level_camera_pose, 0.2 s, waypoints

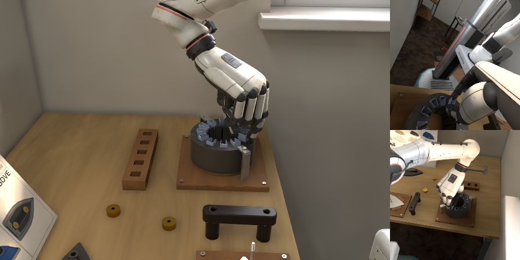R 111 414 753, 9 100 -3, 86 -9 -51, 4, tips 22 48 177, 22 84 179, 10 64 90, -14 61 79, -31 60 72. Base. Camera 518, 0 48 88, 100 -1 0
R528604438509600497586491449004t500500500i500500500m500500500r500500500l500500500 B500500500

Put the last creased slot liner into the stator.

R528604438509600497586491449000t501507498i501493498m500499500l501499500
